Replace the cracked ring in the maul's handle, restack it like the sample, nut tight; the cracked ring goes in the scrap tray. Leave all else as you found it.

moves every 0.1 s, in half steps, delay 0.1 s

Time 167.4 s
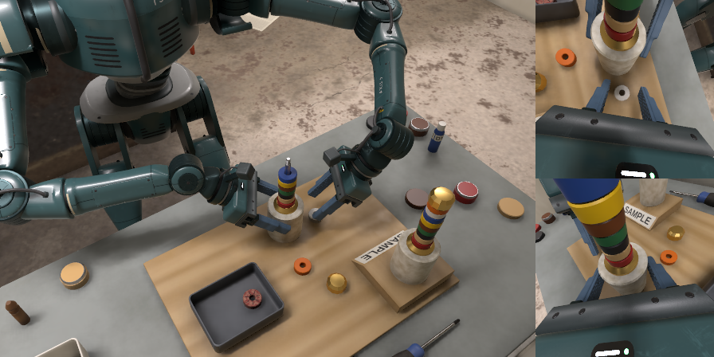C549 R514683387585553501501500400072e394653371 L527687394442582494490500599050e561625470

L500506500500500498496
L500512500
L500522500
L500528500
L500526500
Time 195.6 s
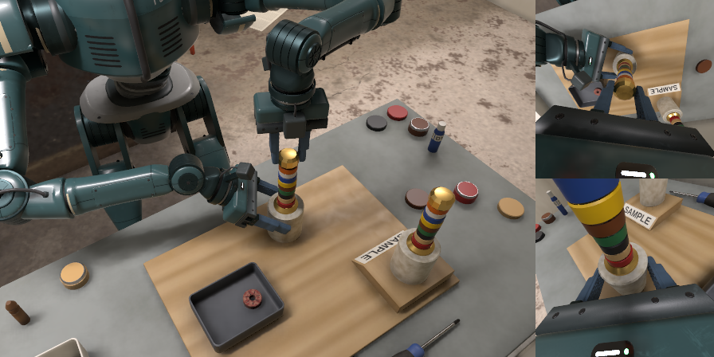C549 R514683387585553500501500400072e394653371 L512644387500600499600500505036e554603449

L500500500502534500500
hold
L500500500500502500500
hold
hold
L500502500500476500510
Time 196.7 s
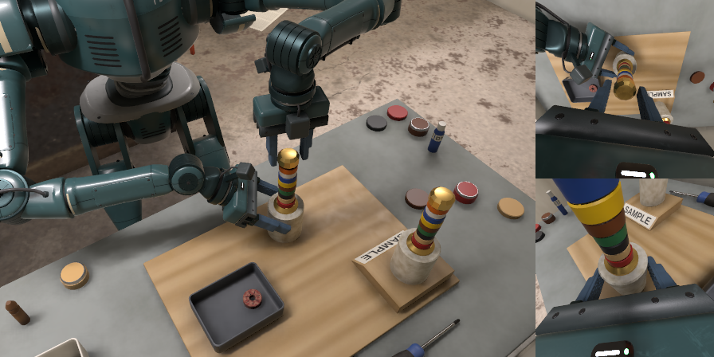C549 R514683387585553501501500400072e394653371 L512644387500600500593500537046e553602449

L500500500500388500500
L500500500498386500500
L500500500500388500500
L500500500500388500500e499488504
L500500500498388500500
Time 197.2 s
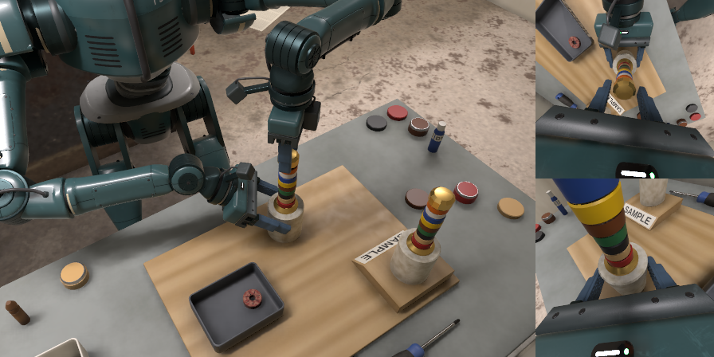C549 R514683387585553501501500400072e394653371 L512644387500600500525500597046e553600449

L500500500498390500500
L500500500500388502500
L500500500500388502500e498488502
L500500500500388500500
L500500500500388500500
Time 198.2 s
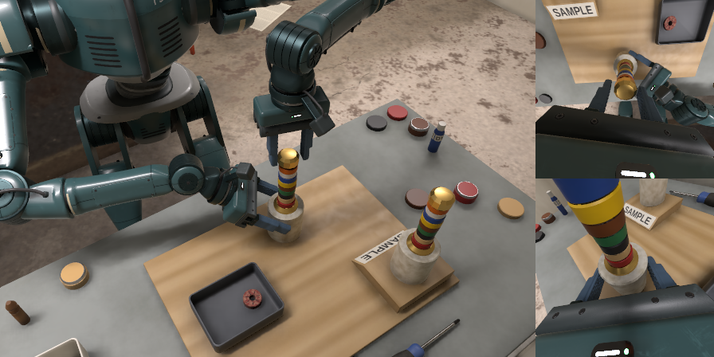C549 R514683387585553501501500400072e394653371 L512644387500600500407500463046e552594451

L500500500500388500500
L500500500498390500500
L500500500498390500500
L500500500500388502500e495484505
L500500500500392502460
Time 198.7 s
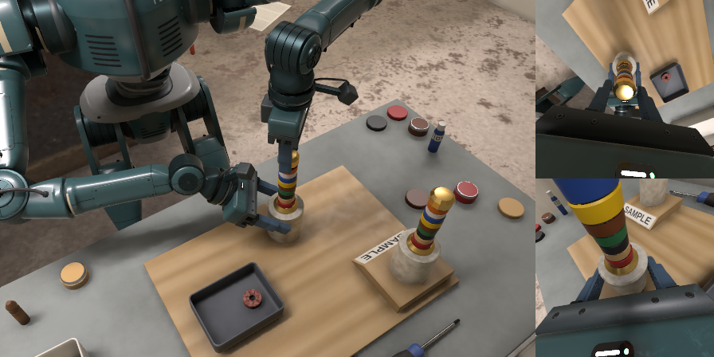C549 R514683387585553501501500400072e394653371 L512644387500600500486500401046e551590451

L502498500500412500460
L500500500500440500460
L500500500500488500464
L500500500500536500500
L500500500500576500500
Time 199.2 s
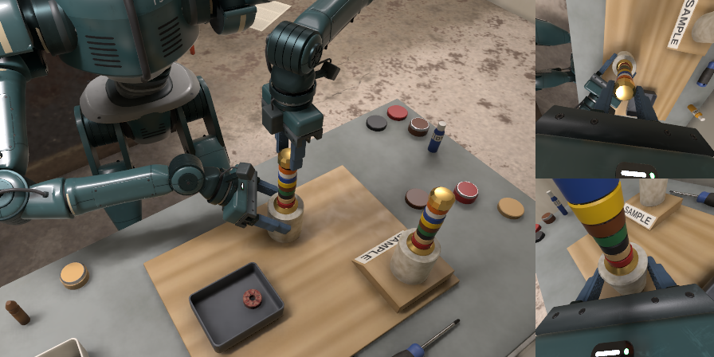C549 R514683387585553501501500400072e394653371 L512644387500600500547500412036e550587452

L500500500500600500500
L500500500500610500500e502510496
L500500500500612500500
L500500500500612498500
L500500502500612498500
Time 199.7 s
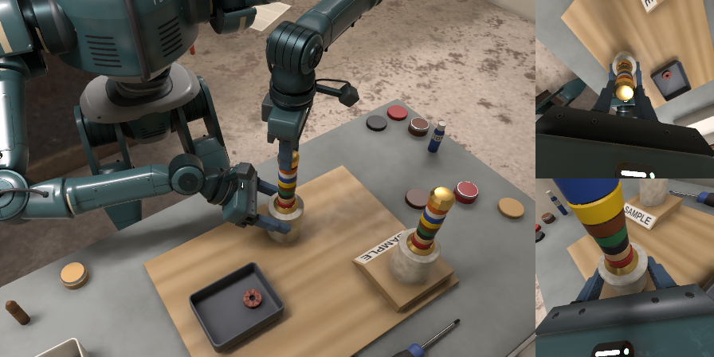C549 R514683387585553501501500400072e394653371 L512644387500600500461500408035e552591451

L500500502502612498500
L500500502502612498500
L500500502502610498500e501508496
L500500502502612498500
L502500502502612498500
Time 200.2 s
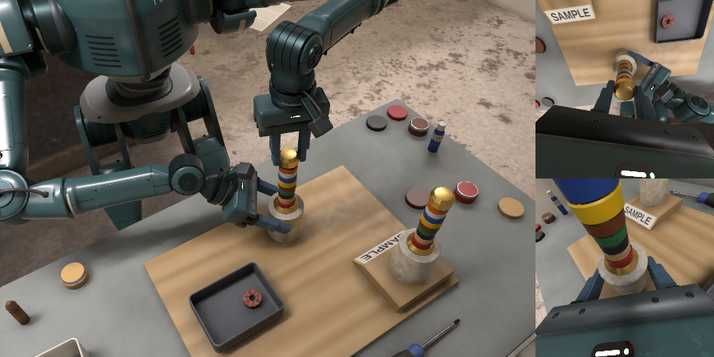C549 R514683387585553501501500400072e394653371 L512644387499600499401499488035e553595450

L502500502502612498500e500506498
L502500502500612498500
L502500502500612498500
L502500500500612498500
L502502500500612498500
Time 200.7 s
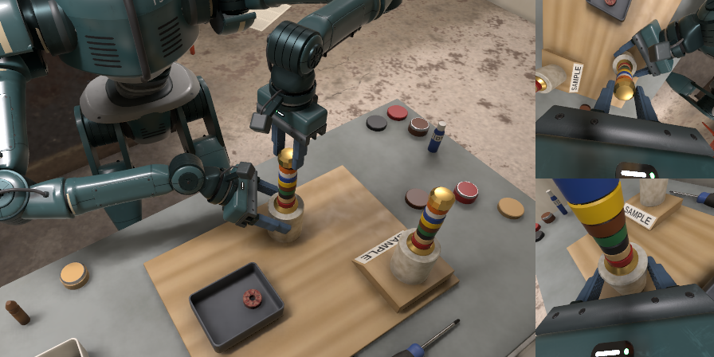C549 R514683387585553500501499400072e394653371 L512644387499600500440500580035e553598450

L502500500500612498500e500504498
L502500500500612498500
L502502500500612498500
L500502500500614498500
L502500500498612498500
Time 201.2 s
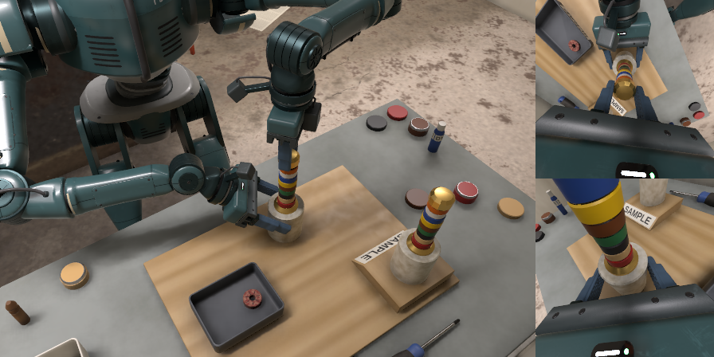C549 R514683387585553501501500400072e394653371 L512645387499600500539500592035e553600449

L502500500500610498500e500506498
L502500500500612500500
L500500500500608500500
L500500500500588500500e500502500
L500500500500564500500
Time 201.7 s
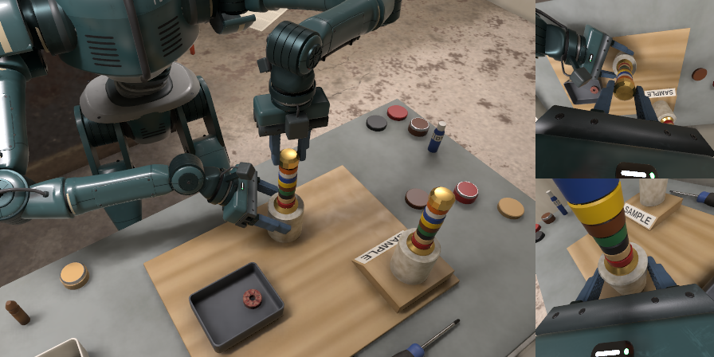C549 R514683387585553501501500400072e394653371 L512645387500600500597500523035e554603449

L500500500500536500500
hold
hold
L500500500500476500510
L500500500500450500500
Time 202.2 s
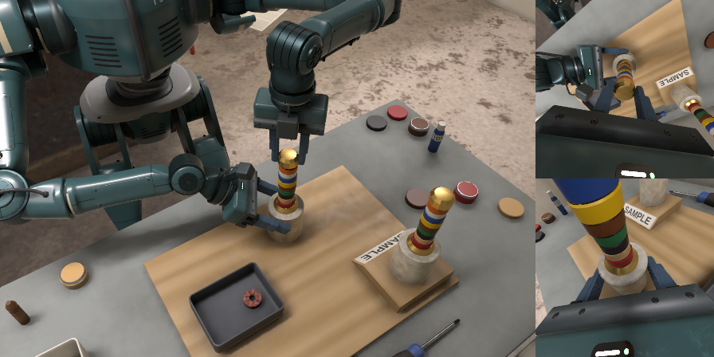C549 R514683387585553501501500400072e394653371 L512645387500600500599500483035e554603449

L500500500500422500500
L500500500500400500500
L500500498500390500500e498484502
L500500498500388500500
L500500500500388500500
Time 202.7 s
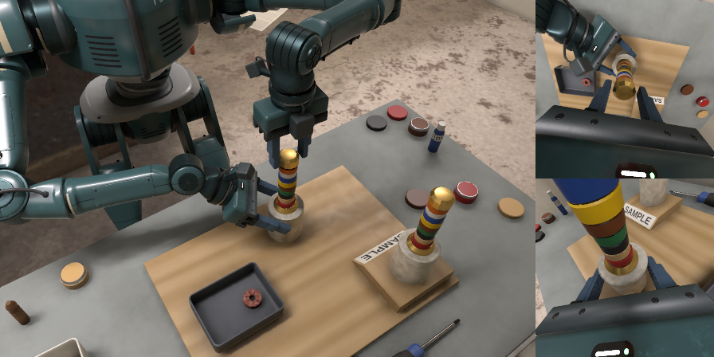C549 R514683387585553501501500400072e394653371 L512645387500600500583500555045e553601449

L500502500498388500500
L500500500498388500500
L500500500500388500500e499488504
L500500500500388502500
L500500500498390502500
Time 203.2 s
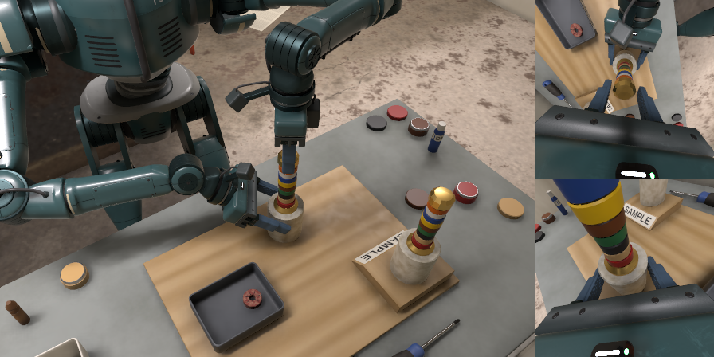C549 R514683387585553501501500400072e394653371 L512645387500600500493500600045e553599449

L500500500500390500500
L500498500500388500500e498482504
L500500500500388500500
L500500500498388500500
L500500500500388500500
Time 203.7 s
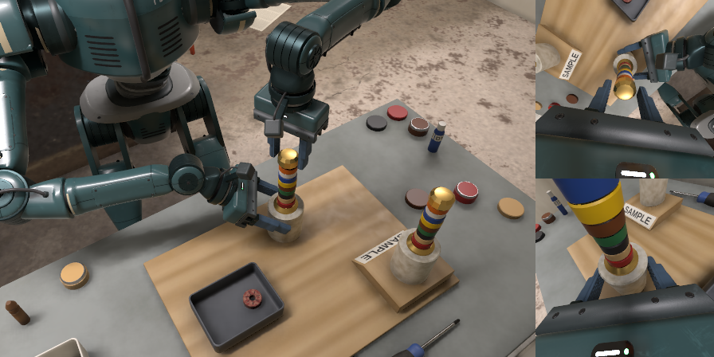C549 R514683387585553501501500400072e394653371 L512645387500600500410500545045e553596450

L500500500500390500500
L500500500500390500500
L500500500498388500500e498486504
L500500498498388500500
L500500500500390500500
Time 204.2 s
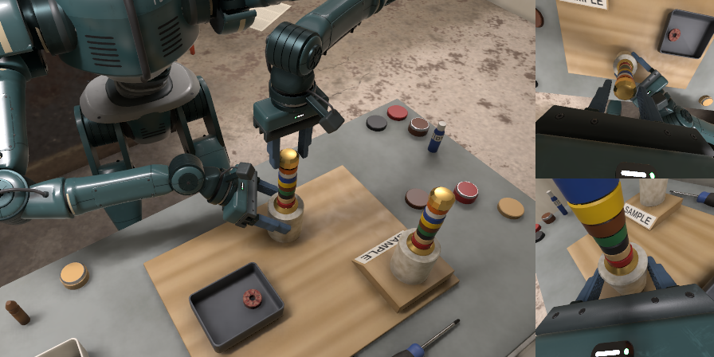C549 R514683387585553501501500400072e394653371 L512645387500600500412500453045e552593451

L500500500500388502500e496482503
L500500500500386502500
L500498500500388500500
L500500500500392500460
L502500500500412500460
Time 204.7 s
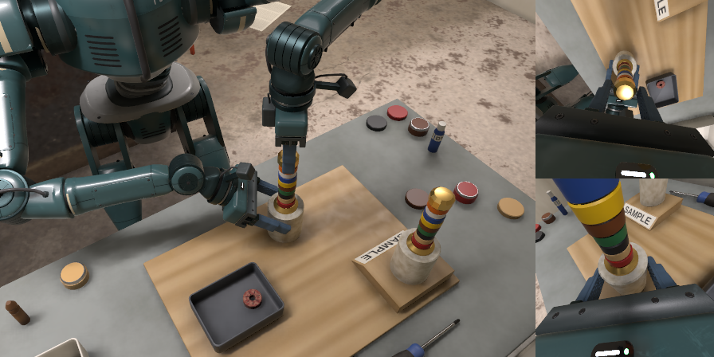C549 R514683387585553501501500400072e394653371 L512645387500600500507500400045e551589451

L502500500500440500460
L500500500500488500463
L500500498500536500500
L500500500500576500500e502504500
L500500500500602500500
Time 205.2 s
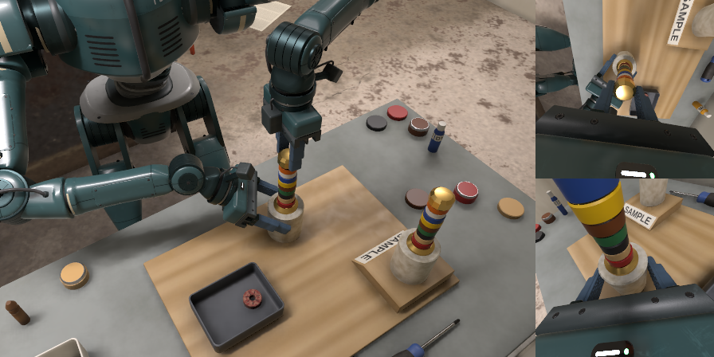C549 R514683387585553500501500400072e394653371 L512645387500600500538500408036e551589451

L500500500500610500500
L500500500500610500500
L500500500500612498500
L500500500500612498500
L500500502500612500500e500506498
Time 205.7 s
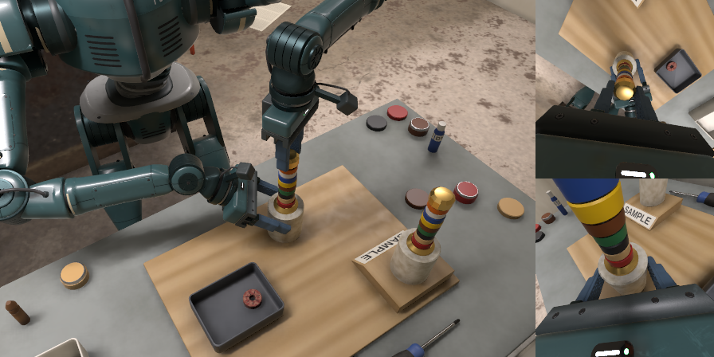C549 R514683387585553501501500400072e394653371 L512645387500600500452500412035e552592451

L500500502502612500500
L500500502502612498500
L500500502502612498500
L502500502502612498500
L502500502500614498500
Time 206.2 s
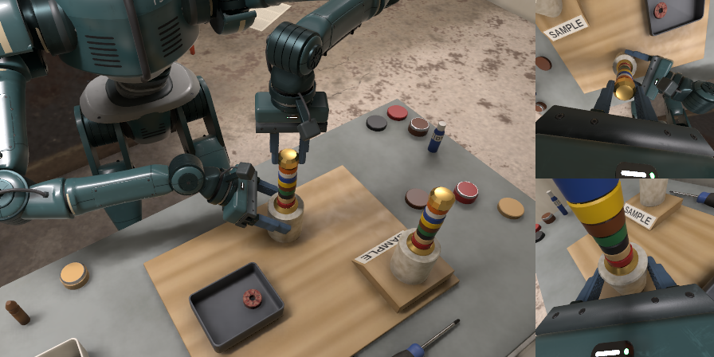C549 R514683387585553501501500400072e394653371 L512645387500600500400500498035e553595450

L502502502500612498500e500506498
L500502500500612498500
L500502500500610498500
L502502500500612498500
L502502500500612498500
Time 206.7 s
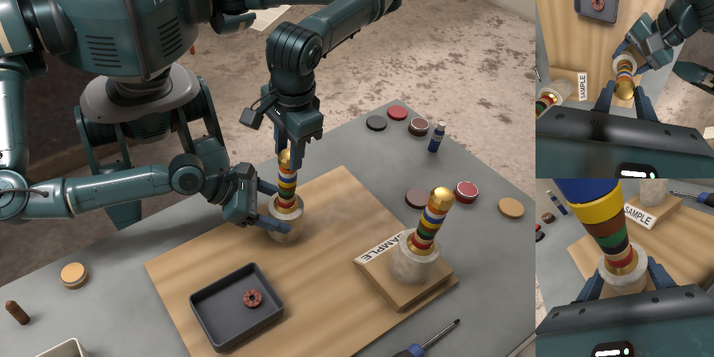C549 R514683387585553501501500400072e394653371 L512645387499600500457500590035e553598450

L502502500500612498500e500504498
L502502500500612498500
L502502500500612498500
L502502500500612498500
L502502500500612500500
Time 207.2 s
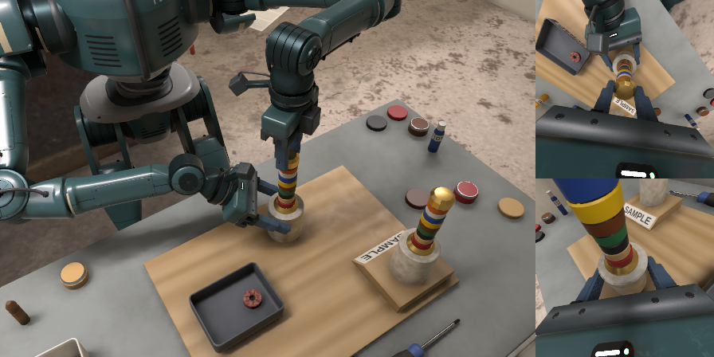C549 R514683387585553501501500400072e394653371 L512645387500600500557500582035e553601449

L500502500500612500500e500502500
L500502500500608498500
L500502500500588498500
L500502500500564500500
L500500500500536498500
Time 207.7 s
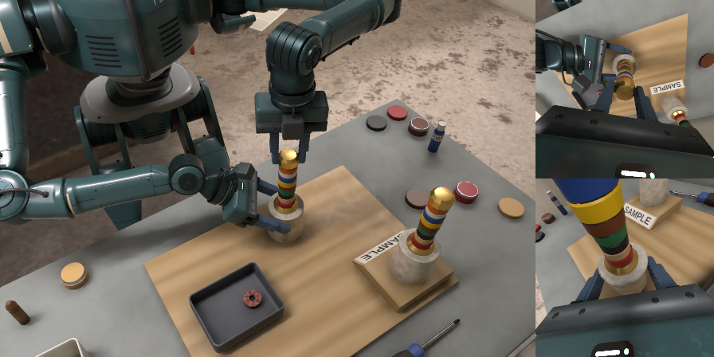C549 R514683387585553500501500400072e394653371 L512645387500600500600500499035e554603449

hold
hold
L500500500500476500510
L500500500500450500500
L500500500500422498500
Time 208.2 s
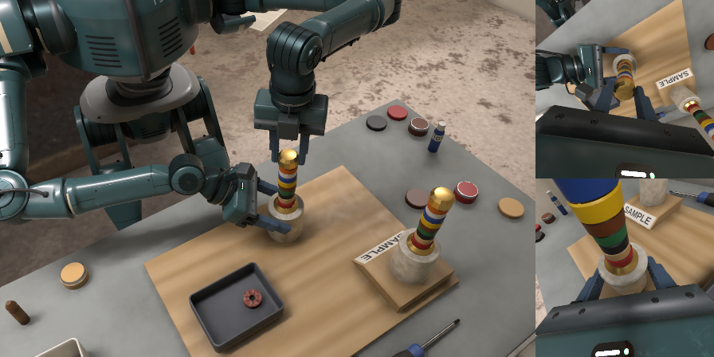C549 R514683387585553501501500400072e394653371 L512645387500600500599500485035e554603449

L500500500500400498500
L500500500500390500500e500490502
L500500500500388502500
L500500500500388500500
L500500500500388500500e498486502
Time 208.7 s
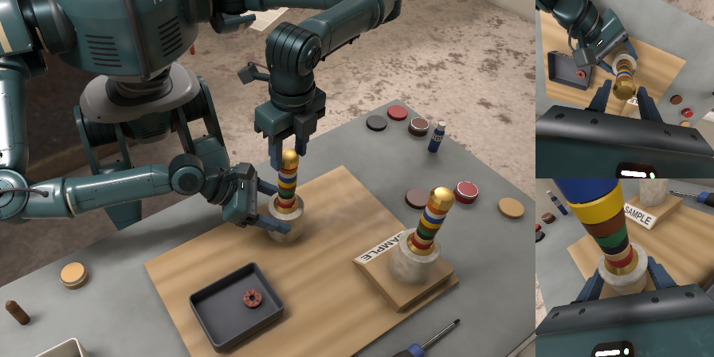C549 R514683387585553501501500400072e394653371 L512645387500600500570500572045e553601449

L500500498498388500500
L500500500498390500500
L500500500500390500500
L500500500500388500500e498488502
L500500500498388500500
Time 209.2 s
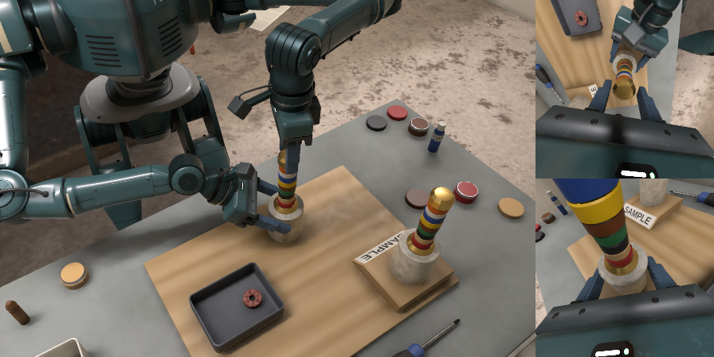C549 R514683387585553501501500400072e394653371 L512645387500600500473500596045e553599449

L500500500498388500500
L500500500500390502500
L500500500500390502500e498484504
L502500500500386500500
L500500500500388500500
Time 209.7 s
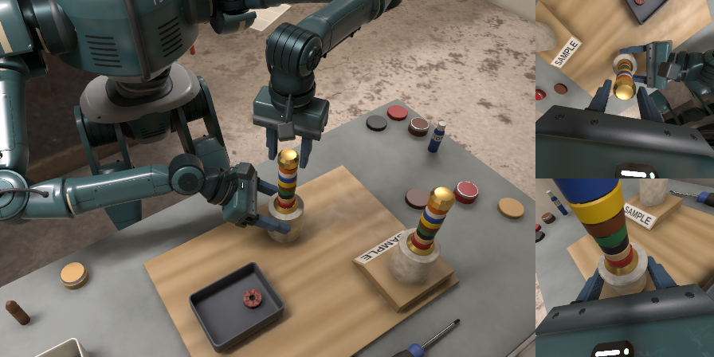C549 R514683387585553501501500400072e394653371 L512645387500600500403500525045e553596450

L500500498498388500500
L500500500498388500500
L500500500500388500500e496484501
L500500500500388500500
L500498500500390500500
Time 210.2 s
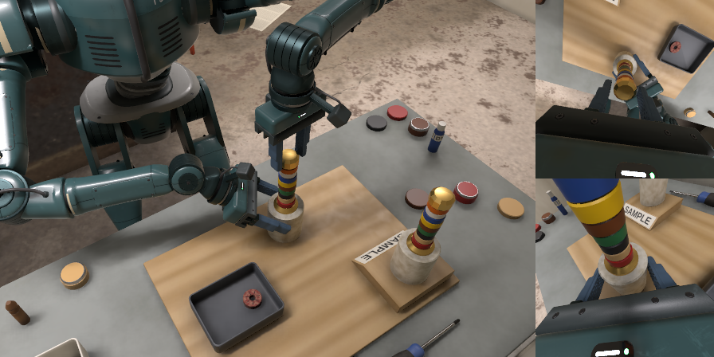C549 R514683387585553501501500400072e394653371 L512645387500600500423500436045e552593451

L500500500500390500500
L500500498500390500500e496484503
L500500500500392500460
L500500500498412500460
L500500500498440500460
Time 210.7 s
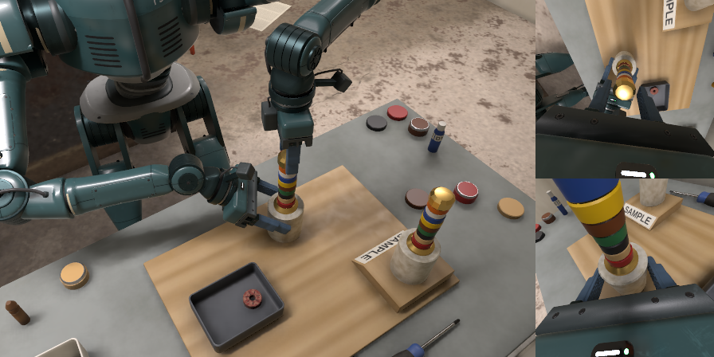C549 R514683387585553501501500400072e394653371 L512645387500600500516500401045e551589451

L502500500500488502464
L500500498500536500500
L500500500500576500500
L500500500500600500500e502508498
L500500500500610500500
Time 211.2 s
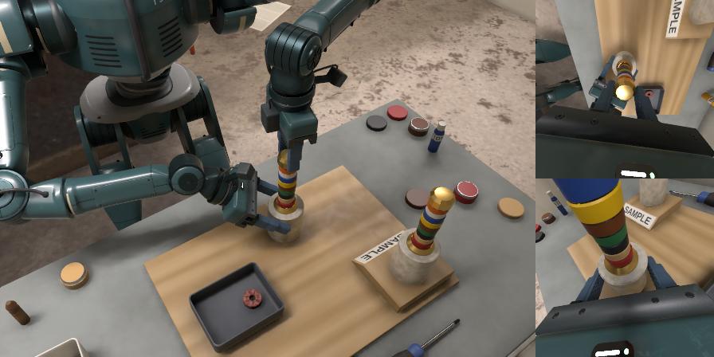C549 R514683387585553501501500400072e394653371 L512645387500600500522500402036e551590451

L500500500500610500500
L500500500502612500500
L500500500502614498500
L500500500500612498500
L502500500500612498500e500504498
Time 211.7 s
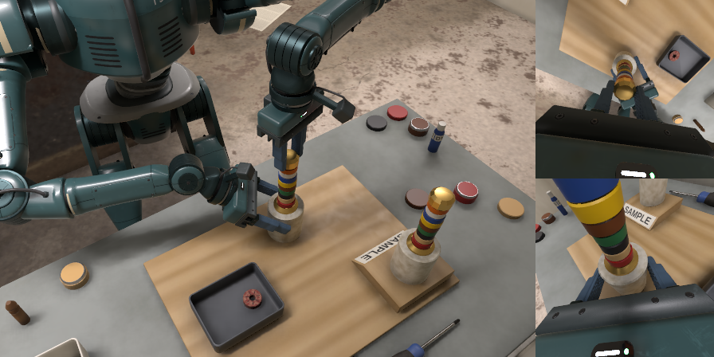C549 R514683387585553501501500400072e394653371 L512645387499600500427499432035e552593451

L502500500502612498500
L502500500500612498500
L502502500500612498500
L502502500500612498500
L502502500500612498500
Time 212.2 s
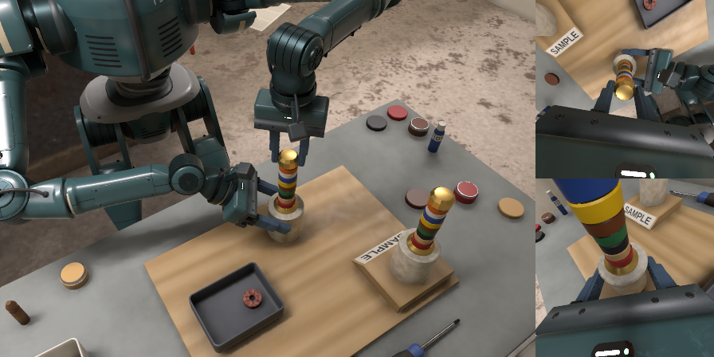C549 R514683387585553501501500400072e394653371 L512645387499600500404499529035e553596450

L502502500500612498500e500504498
L502502500500612498500
L502502500498612498500
L502502500498610498500
L502502500498610498500
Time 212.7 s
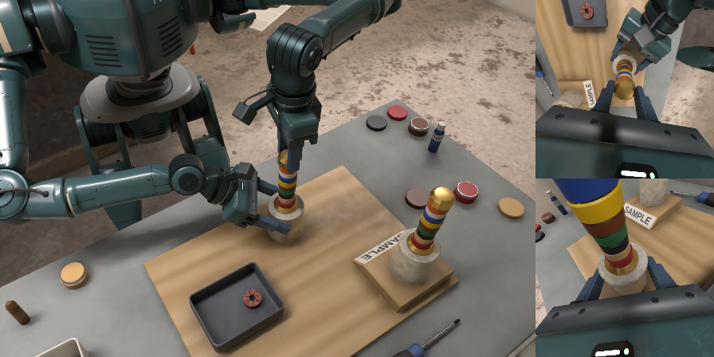C549 R514683387585553501501500400072e394653371 L512645387499600500478499598035e553599449

L502502498500610498500
L502502498500612498500e500506498
L502502500500612500500
L500502500500612500500
L500502500500614498500
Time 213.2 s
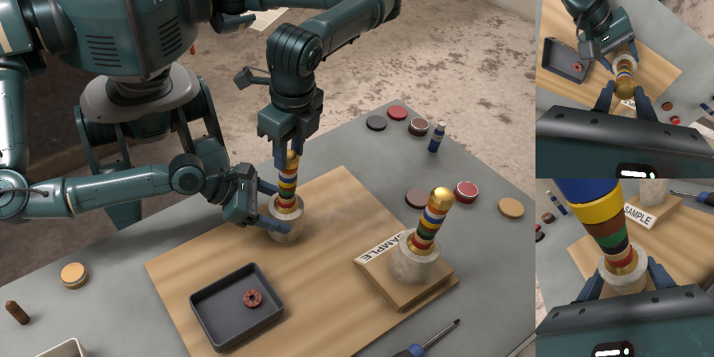C549 R514683387585553501501500400072e394653371 L512645387500600500565500576035e553602449

L500502500500610498500e500502500
L502502498500588500500
L500502498500562500500
L500502500500534500500
L500502500
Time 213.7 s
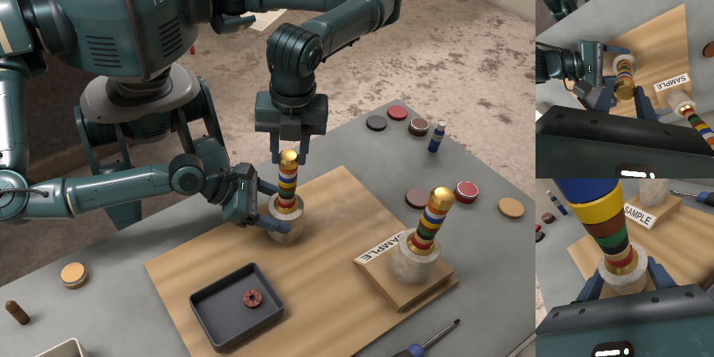C549 R514683387585553501501500400072e394653371 L512645387500600500599500489035e553603448

hold
hold
L500502498500478500510
L500502498500452500500
L500500500500424500500
